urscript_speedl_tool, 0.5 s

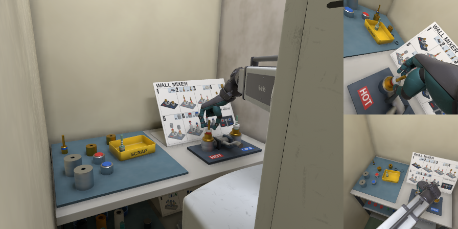R 159 314 926, 0 100 0, -83 0 56, 32, tips 14 25 122, 23 72 123, 6 71 123, -8 29 70, -17 30 61. Base. Camera 433, 1 28 96, 100 -2 0

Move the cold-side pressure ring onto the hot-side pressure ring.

speedl(in_tool([-0.050, -0.026, -0.113, 0.00, 0.00, 0.00]), a=5)
rq_move(158)
set_thumb([0.002, 0.000, 0.000])
set_index([0.000, 0.000, 0.000])
set_middle([0.000, 0.000, 0.000])
set_ring([0.000, -0.001, 0.007])
set_little([-0.001, 0.003, 0.012])
set_base([0.000, 0.000, 0.000])
